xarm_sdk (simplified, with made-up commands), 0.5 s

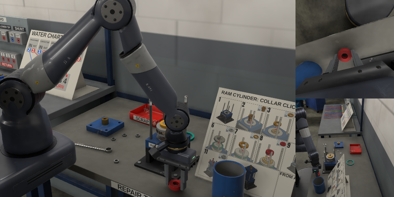R 282 -387 26, 0 0 -100, 0 100 0, 41. Base. Camera -528 -850 665, 77 53 -36, 57 -82 -2
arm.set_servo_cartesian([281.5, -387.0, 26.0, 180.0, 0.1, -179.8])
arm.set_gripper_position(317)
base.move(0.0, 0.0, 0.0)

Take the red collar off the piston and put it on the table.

arm.set_servo_cartesian([282.0, -387.8, 14.1, 180.2, 0.1, -179.7])
arm.set_gripper_position(206)
base.move(0.0, 0.2, 0.0)
